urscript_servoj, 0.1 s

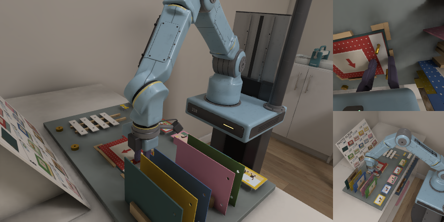R joints -12 50 7 90 -20 48 8, 605 162 36, -2 -1 -100, -3 100 -1, 27. Torso joints 504. Base. Camera 902 558 410, -61 -67 -41, -76 65 6
servoj([-0.2155, 0.8660, 0.1165, 1.5757, -0.3571, 0.8448, 0.1438])
rq_move(159)
set_torso([0.504])
set_base([0.000, 0.000, 0.0000])

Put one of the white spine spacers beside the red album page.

rq_move(128)
